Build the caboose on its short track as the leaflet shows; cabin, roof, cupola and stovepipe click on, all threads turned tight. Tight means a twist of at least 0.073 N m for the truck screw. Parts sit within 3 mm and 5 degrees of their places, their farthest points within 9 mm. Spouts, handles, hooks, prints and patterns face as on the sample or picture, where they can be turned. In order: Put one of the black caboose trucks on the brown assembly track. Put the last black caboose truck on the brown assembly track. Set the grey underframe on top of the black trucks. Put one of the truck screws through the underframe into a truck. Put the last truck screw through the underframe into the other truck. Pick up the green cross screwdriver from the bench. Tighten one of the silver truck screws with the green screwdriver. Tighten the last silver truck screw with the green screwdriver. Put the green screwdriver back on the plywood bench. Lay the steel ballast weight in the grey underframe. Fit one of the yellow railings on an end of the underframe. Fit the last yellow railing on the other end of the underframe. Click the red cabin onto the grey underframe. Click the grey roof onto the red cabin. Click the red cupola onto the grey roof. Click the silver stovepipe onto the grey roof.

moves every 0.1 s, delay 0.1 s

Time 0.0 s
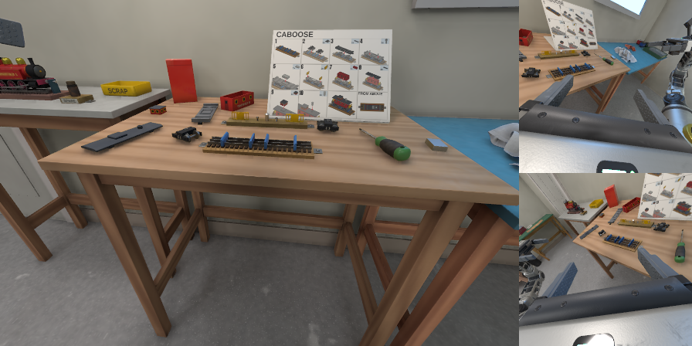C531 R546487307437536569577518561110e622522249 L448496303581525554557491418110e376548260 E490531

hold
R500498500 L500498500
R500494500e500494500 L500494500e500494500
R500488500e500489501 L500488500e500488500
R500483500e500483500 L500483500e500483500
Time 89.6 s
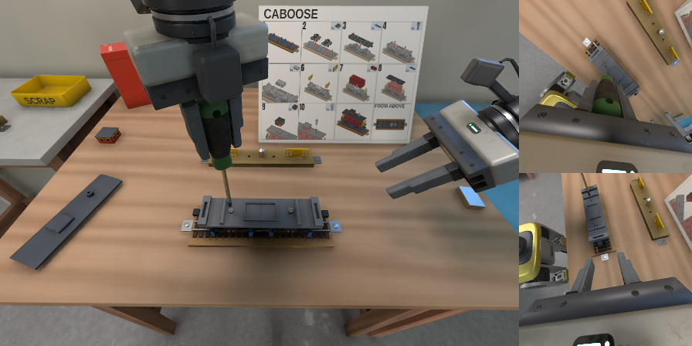C548 R543565308429571504505500600043e613565254 L483546305501600500586499551032e420468276 E500548

L500509500500493500500
L500510500
L500508500500500500500
L500505500500511500500
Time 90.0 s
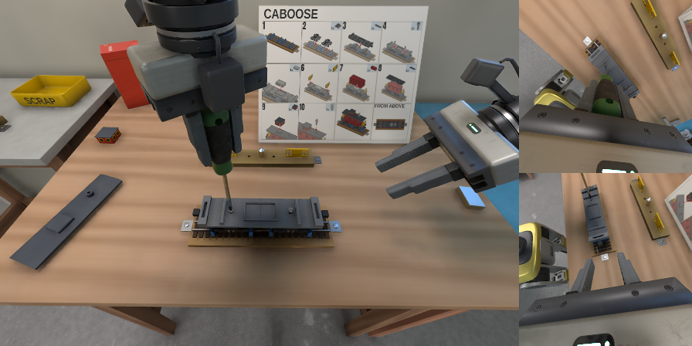C548 R543565308429571504505500600043e613565254 L483549305501600500583499556032e421469276 E500548

L500504500499524500500
L499504500499540500500
L499504499499551500500
L499504499499556499500e488518516
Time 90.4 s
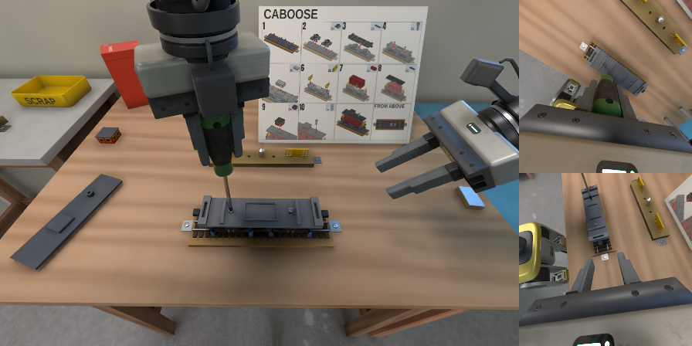C548 R543565308429571504505500600043e613565254 L483549305500600500596500527032e419472280 E500548

L499504499499558499500e490518515
L499504499499558500500
L499504499499558500500
L499504499499558500500
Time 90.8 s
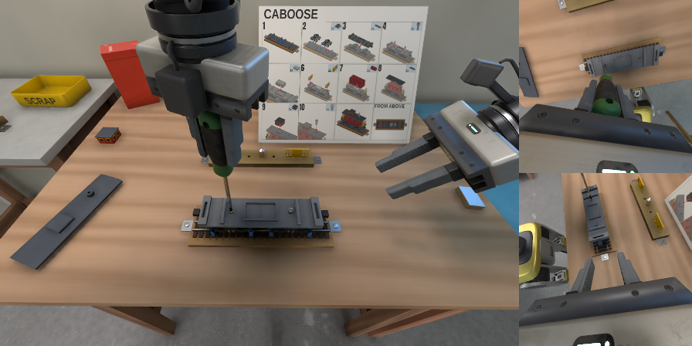C548 R543565308429571504505500600043e613565254 L483549305500600500585500447032e415479286 E500548

L499504499498558500500e494518513
L499504500498558500500e495517512
L499504499498559500500e495518512
L499504499499559500500e496519511
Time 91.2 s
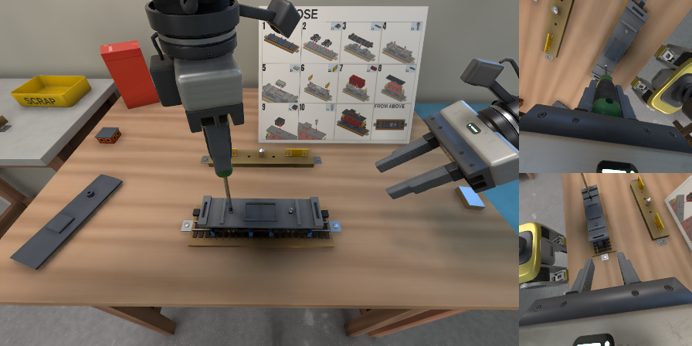C548 R543565308429571504505500600043e613565254 L482549305500600501518501402032e412486291 E500548

L499504499499558500500e497518510
L499504500498558501500e498518510
L499504500498558501500e499517510
L499504500499558501500e499517510
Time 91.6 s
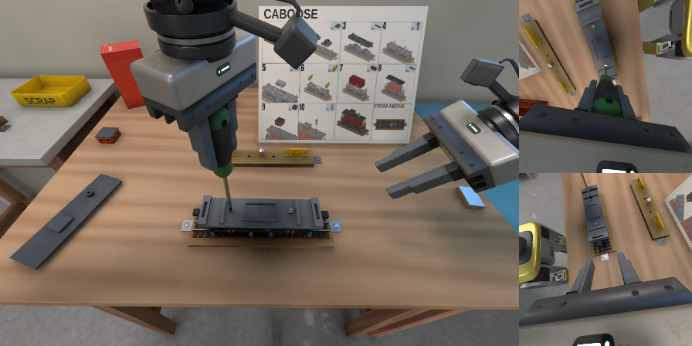C548 R543565308429571504505500600043e613565254 L482549306500600501438501421032e411492295 E500548

L499504499499559501500e499517509
L499504500499559501500e500516508
L499504500499558501500e501516508
L499504500499558501500e501515507
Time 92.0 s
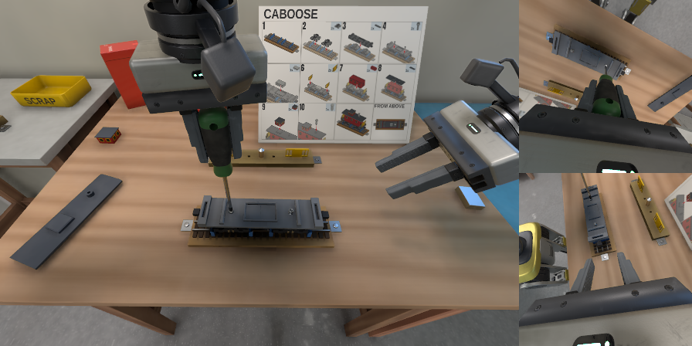C548 R543565308429571504505500600043e613565254 L483549306501600501400501494032e410499298 E500548

L499504500500559501500e501516507
L499504500500559501500e502515507
L499504500500557501500e502513506
L499504500500547501500
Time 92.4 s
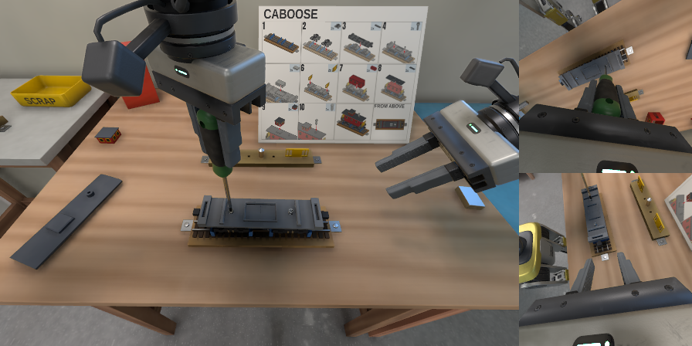C548 R543565308429571504505500600043e613565254 L483549306501600500436501577032e411506301 E500548

L499504500500534501500
L499503500500515501500
L499502500500500501500
L499499500500496501500
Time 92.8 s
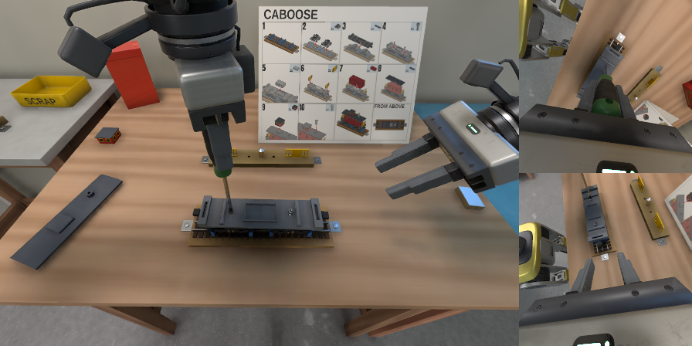C548 R543565308429571504505500600043e613565254 L483549306501600500469500595032e411508302 E500548

L499495500500497501500
L499491500500497501500
L500490500500496501500
L500493500
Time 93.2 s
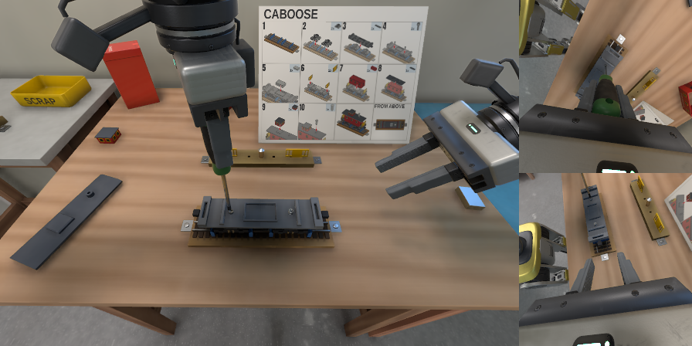C548 R543565308429571504505500600043e613565254 L483548305500600500464500593032e412507302 E500548

hold
hold
hold
L501500500500491499500
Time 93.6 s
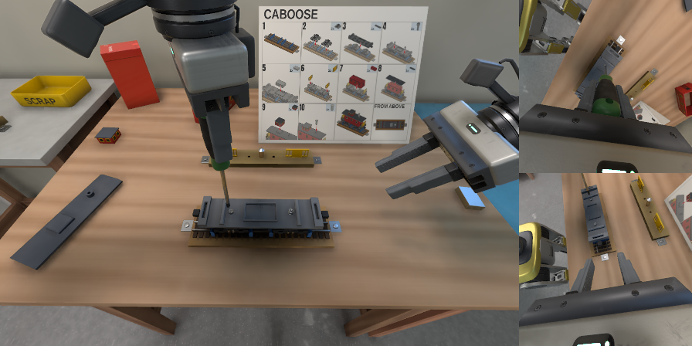C548 R543565308429571504505500600043e613565254 L483546306500600500462500592032e412506301 E500548

L502500500501479499500
L503500500501464500500e501488496
L504499500500451500500
L506498500499445500500
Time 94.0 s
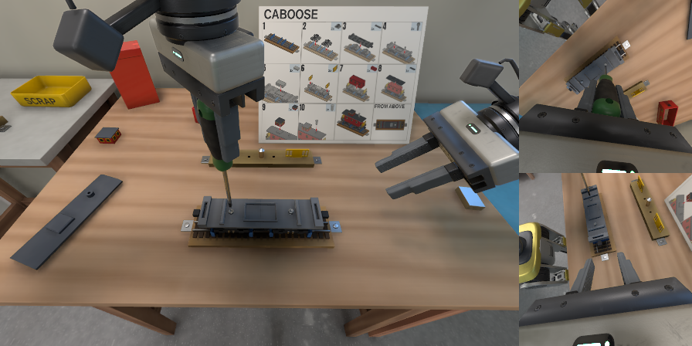C548 R543565308429571504505500600043e613565254 L484546306500600501423500563032e412502300 E500548

L507497500499444500500e507483495
L509497499500444500500e508480493
L511496499500444500500e510481494
L513496499500444500500e513482495
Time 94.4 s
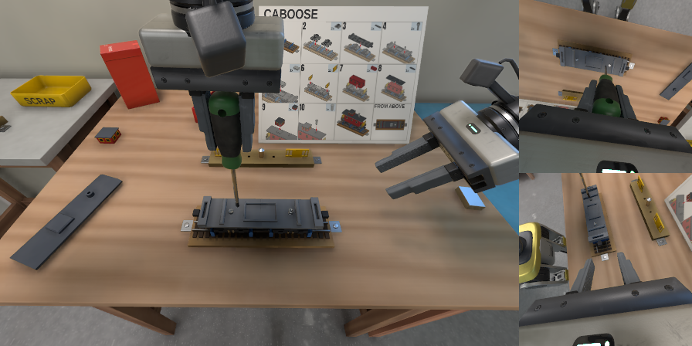C548 R543565308429571504505500600043e613565254 L487545305499600500400499496032e415496298 E500548

L515496500500443500500e515482494
L517498499500443500500e517482493
L518498499500444500500e518481493
L519498499501444500500e520481492
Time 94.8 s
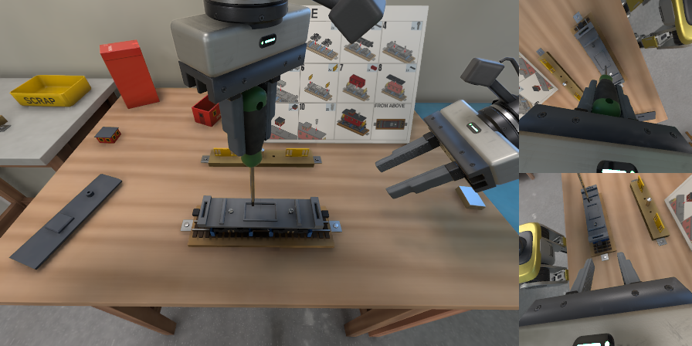C548 R543565308429571504505500600043e613565254 L493543305499600500435499424032e421488296 E500548

L519499499501444500500e520482491
L518500499500444499500e520483490
L516501500500443499500e519483489
L514502500500443500500e519484488
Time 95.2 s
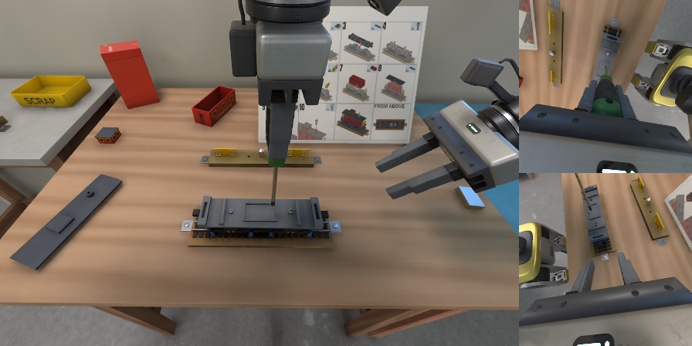C548 R543565308429571503505500600043e613565254 L502544305500600499523500403032e432479291 E500548

L513502499500444500500e519485486
L512502499500444500500e518485485
L510501500500444500500e517485484
L508501500500444500500e516485483
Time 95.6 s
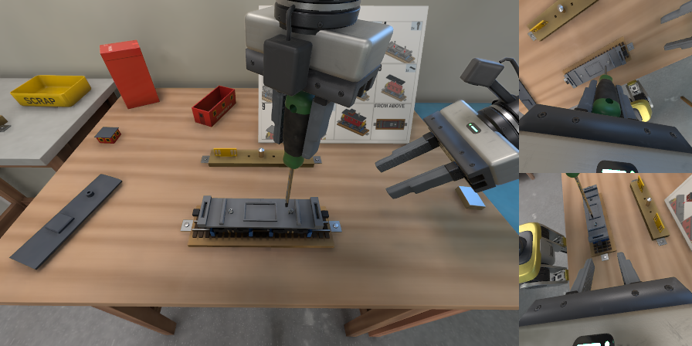C548 R543565308429571504505500600043e613565254 L507544304500600499582500442032e438474286 E500548

L506501500500446500500e515486482
L504500501500457500500
L502500500500471500500
L501500500500486500500
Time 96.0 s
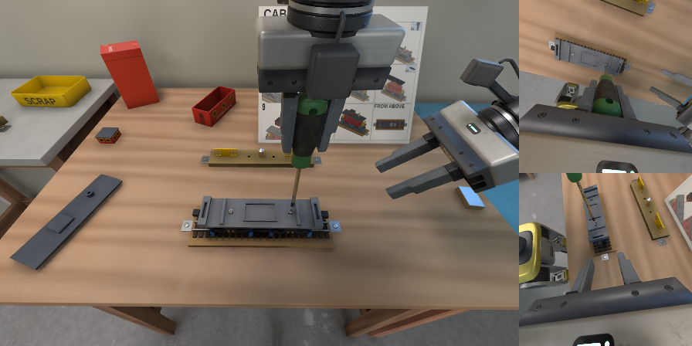C548 R543565308429571504505500600043e613565254 L509545305501600499600499508032e444468279 E500548

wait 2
L500500500500500500500
hold
L499501500500499500500
L499504500500497500500
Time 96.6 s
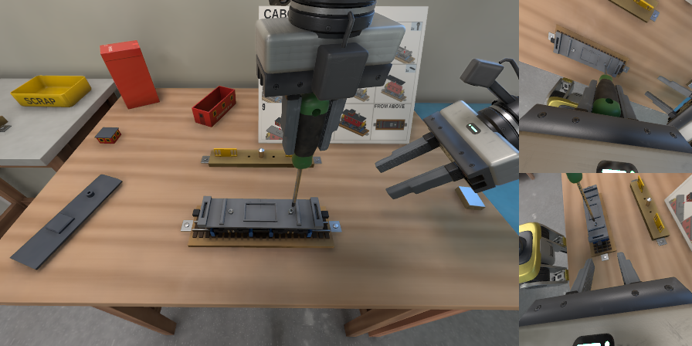C548 R543565308429571504505500600043e613565254 L509545305501600499599499516032e445468278 E500548

L499508500500494500500
L499509500
L500508499500500501500
L500506499500512500500
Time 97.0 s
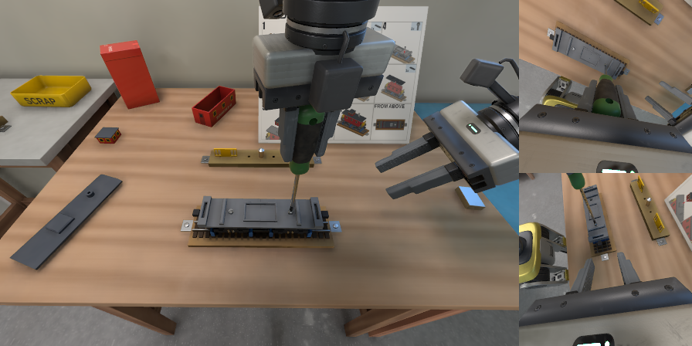C548 R543565308429571504505500600043e613565254 L509548305501600499598499522032e446468278 E500548

L500504500500524500500
L499503500500539500500
L499504500500551500500
L499503500500556500500e490516519
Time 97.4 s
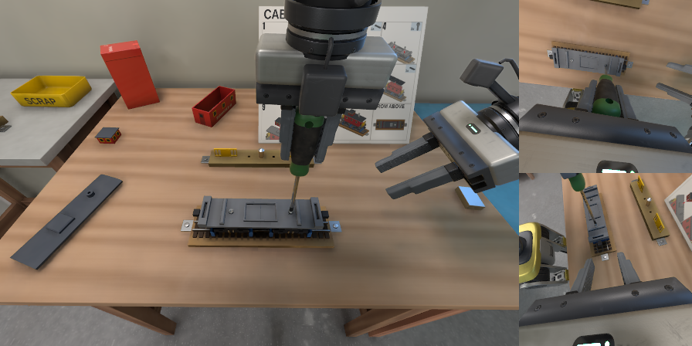C548 R543565308429571504505500600043e613565254 L509548304500600500595500470032e443472284 E500548

L499503500499557500500
L499503500499557500500
L499503500499558500500e493518517
L499503500499558500500
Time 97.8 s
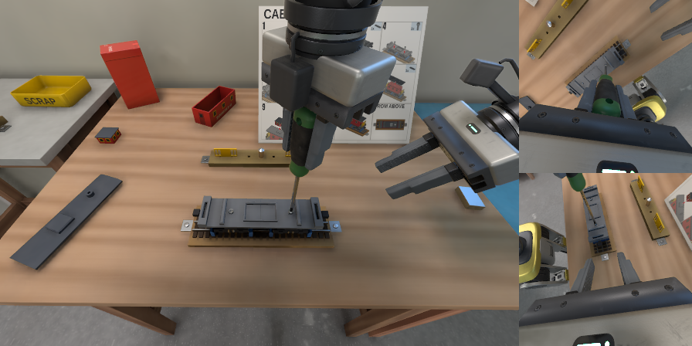C548 R543565308429571504505500600043e613565254 L509548305500600500551500414032e440477290 E500548

L499503499499558500500
L499503499499557501500
L499503500499557501500e497518513
L499503500499557501500
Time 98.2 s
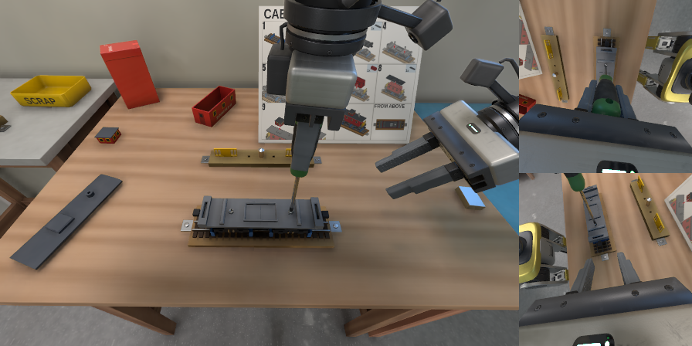C548 R543565308429571504505500600043e613565254 L509548305500600501471501404032e438484296 E500548

L499503500499558501500
L499503500499558501500e499517511
L499503500498557501500
L499503500499557501500
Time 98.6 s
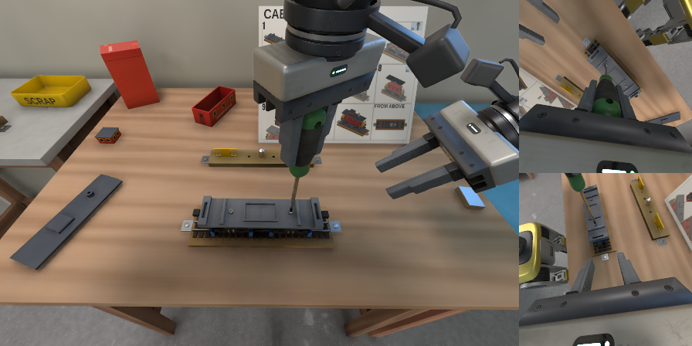C548 R543565308429571504505500600043e613565254 L509549305500600502410501457032e436491300 E500548

L499503500499558501500e500516508
L499503500499558501500
L499503500499557502500
L499503500500557502500
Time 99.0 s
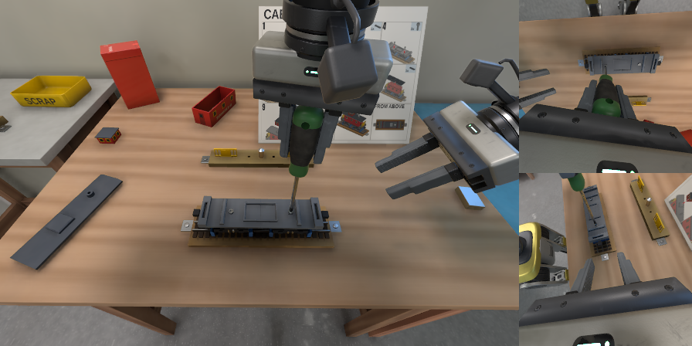C548 R543565308429571504505500600043e613565254 L509549305501600501412500548032e436499304 E500548

L499503500500556501500e502513505
L499503500500546501500
L499503500500533501500
L499502501500514501500
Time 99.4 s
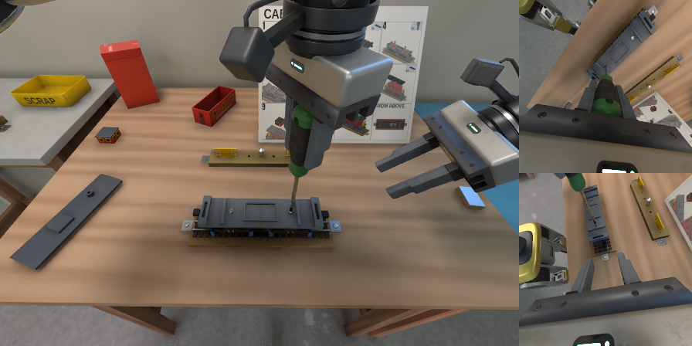C548 R543565308429571504505500600043e613565254 L509548305501600501456500590032e437503306 E500548

L499501501499499501500
L499498501500495501500
L499495500500495501500
L499494499500489501500
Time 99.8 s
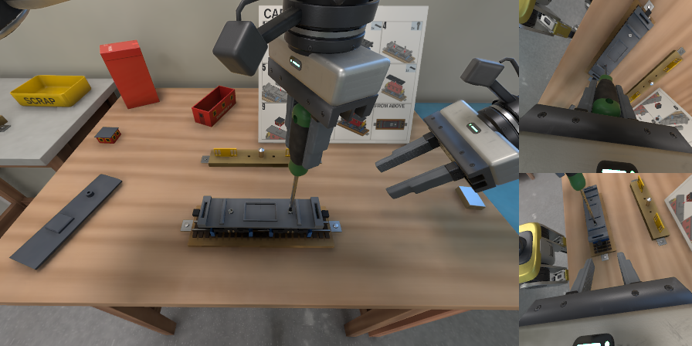C548 R543565308429571504505500600043e613565254 L509548305501600501458500591032e437503306 E500548

L500496500500479501500
L500498500500463500500
L500499500500449500500e498485494
L499499500500443500500
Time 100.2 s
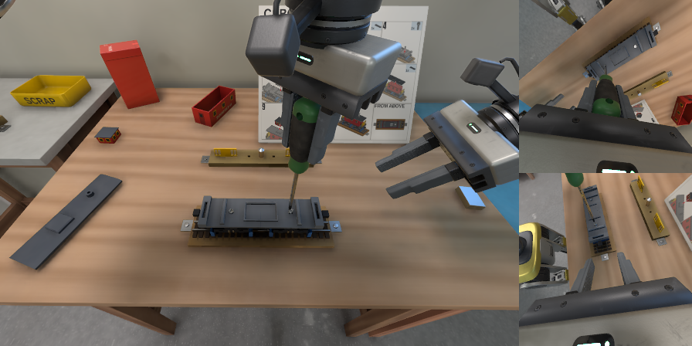C548 R543565308429571504505500600043e613565254 L509546305500600500425500566032e437501305 E500548

L499499500500441500500
L499499500500441500500e498485492
L500499500500441500500
L500498499500441499500
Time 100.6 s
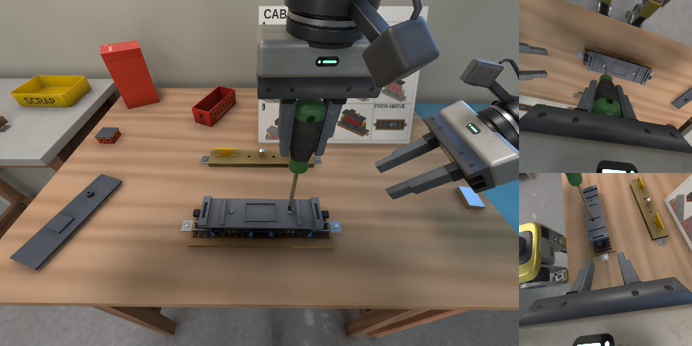C548 R543565308429571504505500600043e613565254 L508546305499600500401499486032e437494302 E500548

L500499499500441500500e500482489
L500499500500441500500
L500499500501440500500
L500499499500441500500
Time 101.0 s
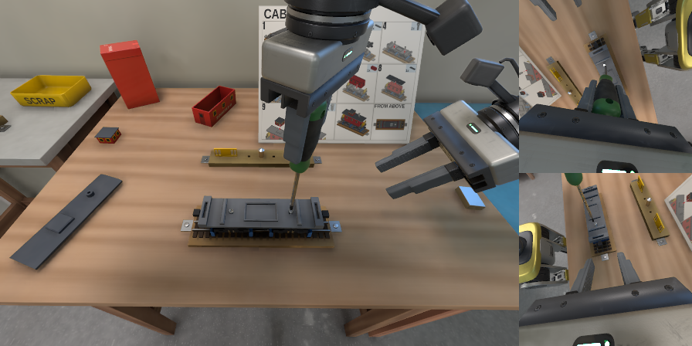C548 R543565308429571503505500600043e613565254 L508546305500600500457500410032e437485296 E500548

L500499499500441500500e505481485
L501499500500441500500
L501499500500441500500
L500499500500441500500
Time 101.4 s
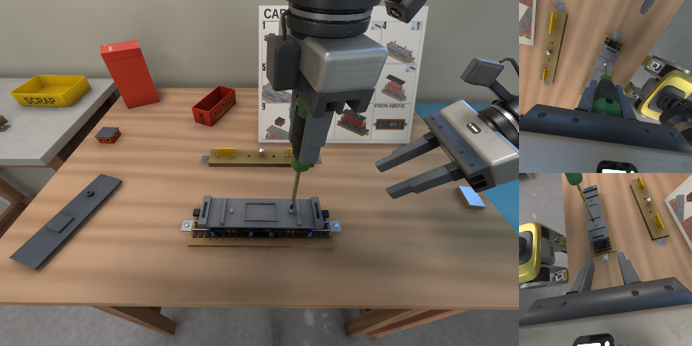C548 R543565308429571504505500600043e613565254 L509546304500600499530499405032e438479292 E500548

L500499500500441500500e509481481
L501499499500441500500
L501498500500441500500
L500499500500441500500
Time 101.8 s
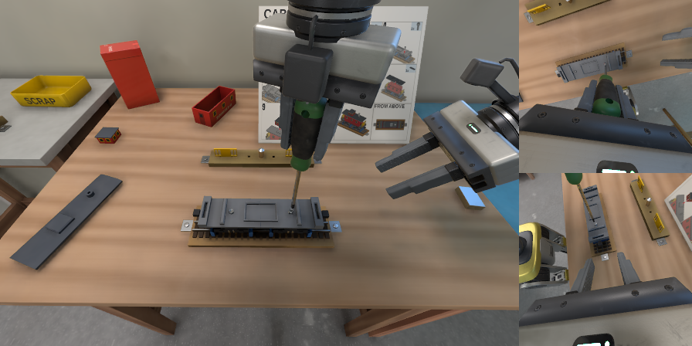C548 R543565308429571504505500600043e613565254 L509545304500600499596499472032e443470282 E500548

L500499501500443500500e514485477
L500499500500453501500
L501498500500466501500e508494489
L500499500500481500500
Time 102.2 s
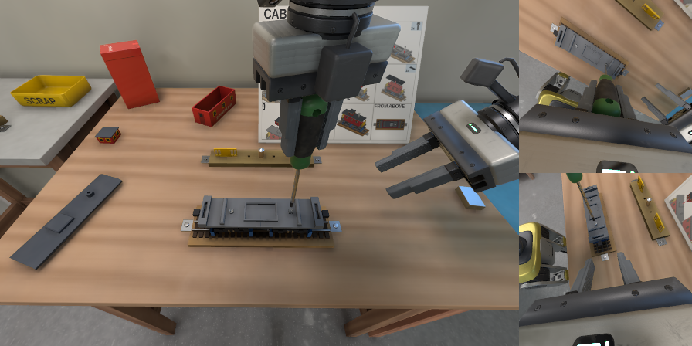C548 R543565308429571504505500600043e613565254 L509545304500600500592500540032e448466275 E500548

hold
hold
hold
L500505500500499500500
L500509501500497500500
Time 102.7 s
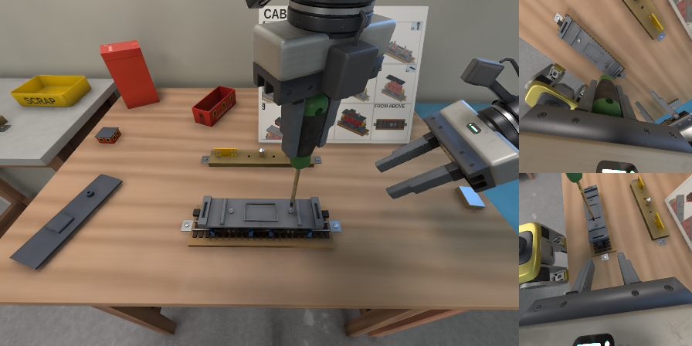C548 R543565308429571504505500600043e613565254 L509545304501600500589500546032e448465275 E500548

L500510501500497500500
L501509500500501500500
L500506499500512500500
L500503499500526500500
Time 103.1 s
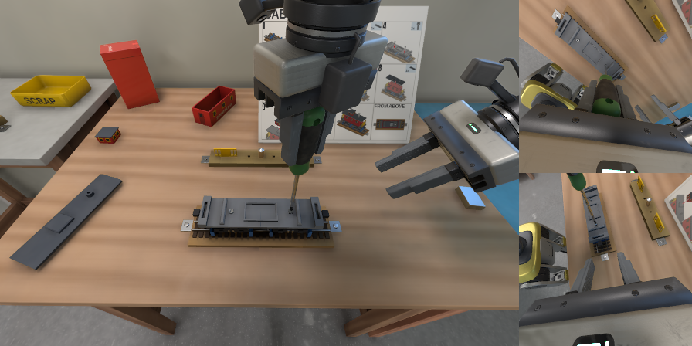C548 R543565308429571504505500600043e613565254 L509548305501600500588500548032e449466275 E500548

L499504500500542500500
L499504500499554500500
L499504500499559500500
L499504499499561500500
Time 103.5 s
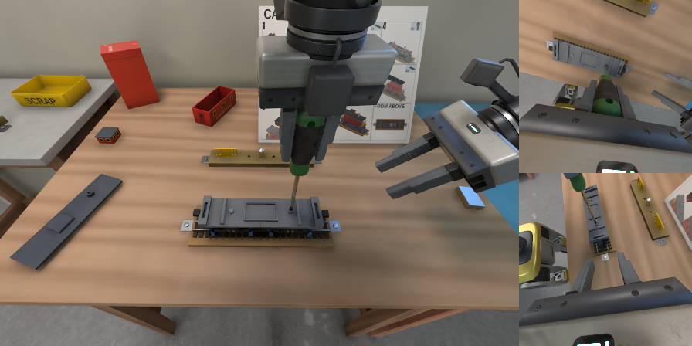C548 R543565308429571504505500600043e613565254 L509548305500600500599500483032e443472284 E500548

L499504499499561500500e490518520
L499504499499561500500e491518519
L499504499499561500500e492520519
L499503499498561500500e493521518
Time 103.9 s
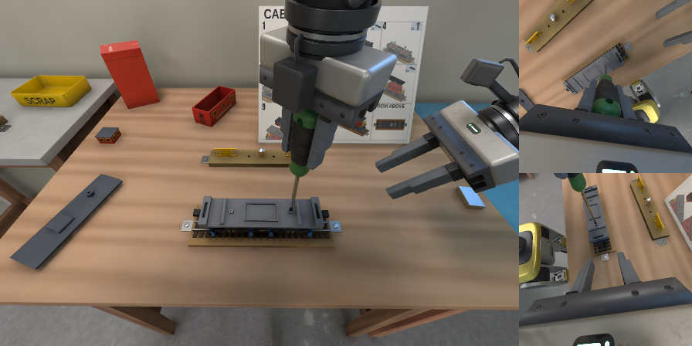C548 R543565308429571504505500600043e613565254 L509549305500600501559501419032e440477290 E500548

L499503500498561500500
L499504500498561501500
L499504500499561501500e497520514
L499503500499561501500e498518512
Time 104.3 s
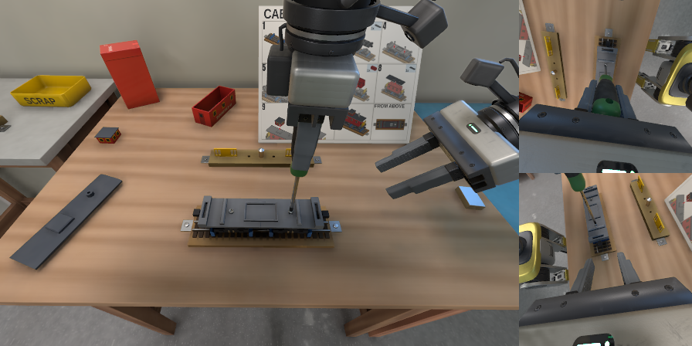C548 R543565308429571504505500600043e613565254 L509548305500600501465501406032e437487298 E500548

L499503500499562501500
L499503500499562501500
L499503500499561501500e500518510
L499503500499561501500
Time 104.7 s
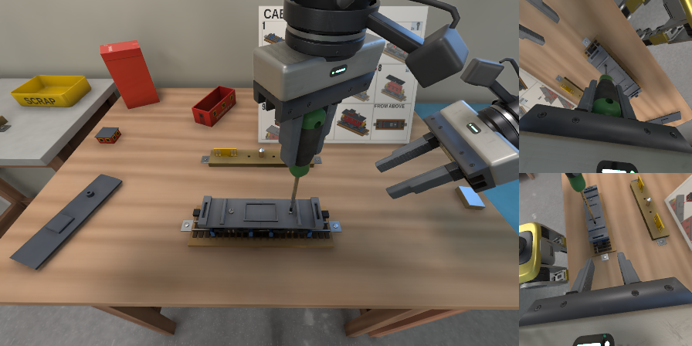C548 R543565308429571504505500600043e613565254 L509548305500600502405501469032e436494302 E500548

L499503500499561501500
L499503500499561502500e502515507
L499503500500561502500
L499503500500559501500
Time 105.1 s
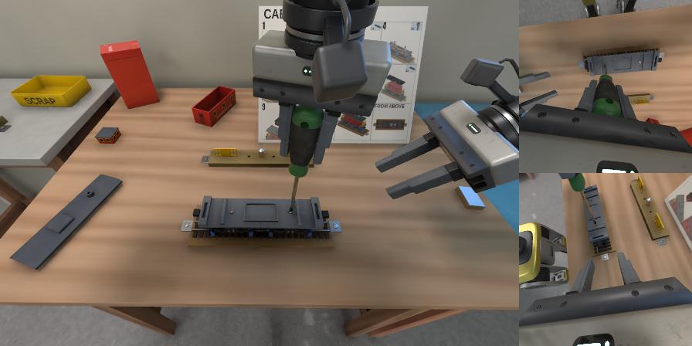C548 R543565308429571504505500600043e613565254 L509549305501600501410500544032e436499304 E500548

L499503500500549501500
L499503500500535502500
L499502500500515502500
L499501501500499501500
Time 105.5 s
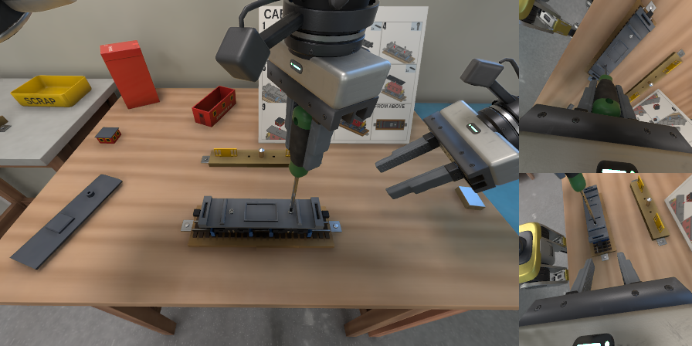C548 R543565308429571504505500600043e613565254 L509549305501600501460500592032e437504306 E500548

L498498501499495501500
L499495501500495501500
L500494500500489501500e501491497
L500496499500479500500e499490496
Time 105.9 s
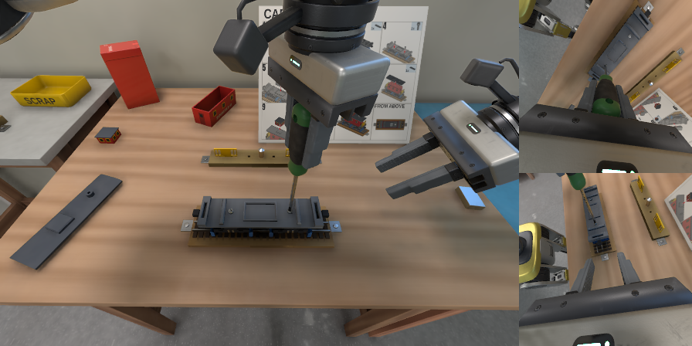C548 R543565308429571504505500600043e613565254 L509548305500600500457500590032e437504306 E500548

L499498500500463500500e498488495
L499499500500449500500
L500499500500443500500
L500499500500441500500
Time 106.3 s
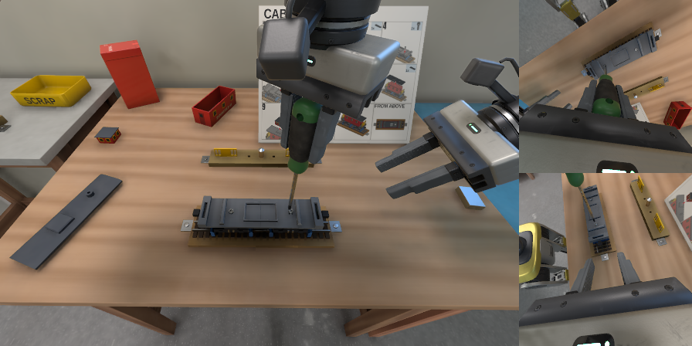C548 R543565308429571504505500600043e613565254 L509547305500600501419499558032e437499304 E500548

L499499500500441500500e499484492
L499499499500441499500
L500499499500441500500
L500499500500441500500e501483490
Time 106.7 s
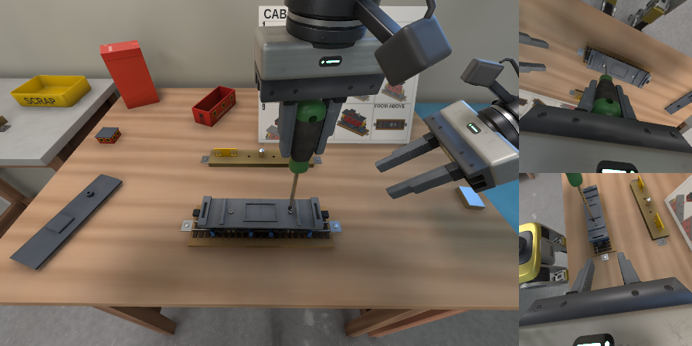C548 R543565308429571504505500600043e613565254 L508546305500600500406500465032e437491300 E500548

L500499500500441500500
L500498499500441500500
L500499499500441500500e503482487
L501499500501440500500
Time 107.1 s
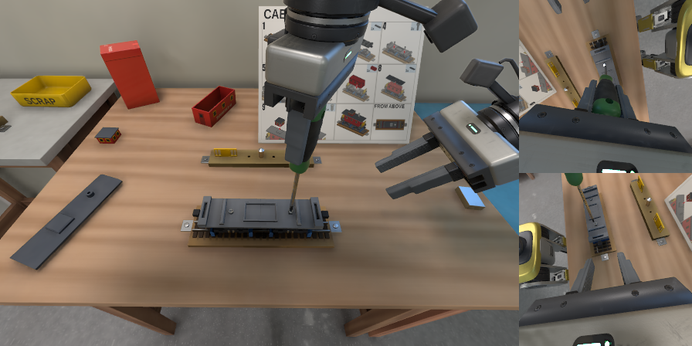C548 R543565308429571504505500600043e613565254 L508546305500600499456499410032e437486297 E500548

L501499500500440500500
L500499499500441500500e506482484
L500499500500441500500
L501498500500441500500
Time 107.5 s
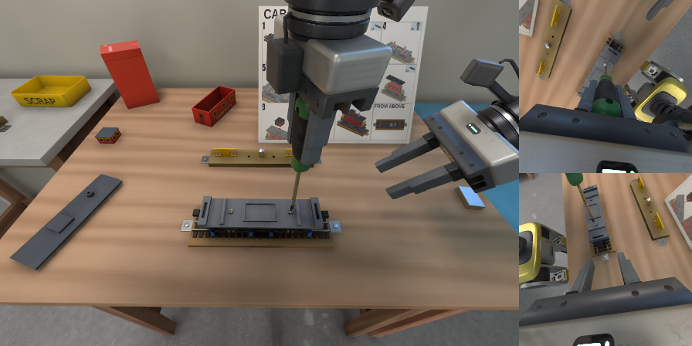C548 R543565308429571503505500600043e613565254 L509546304500600499541499409032e439478290 E500548

L501499500500441500500e510483481
L500499500500441500500
L500499500500441500500
L500499500500443500500
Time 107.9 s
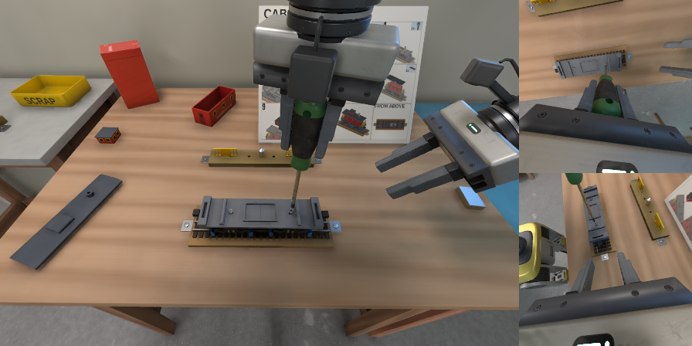C548 R543565308429571503505500600043e613565254 L509545304501600500599499483032e444469280 E500548

L501499501500453500500e514488481
L500499500500466501500
L500499500500482501500
L500499500500494500500
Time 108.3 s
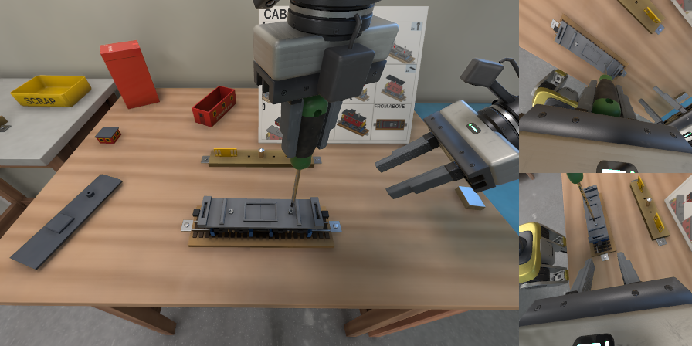C548 R543565308429571504505500600043e613565254 L509545305500600500590500543032e448465274 E500548

hold
hold
L500505500500498500500
L500510501500497500500
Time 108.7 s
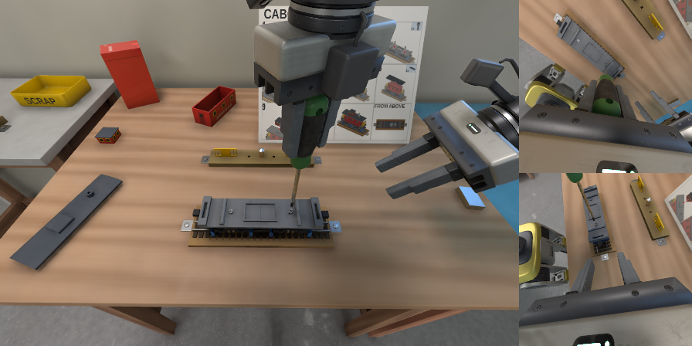C548 R543565308429571504505500600043e613565254 L509545305500600500589500545032e448465274 E500548

L500511501500498500500
L500508500500501500500
L500505499500512500500
L500504499500525500500
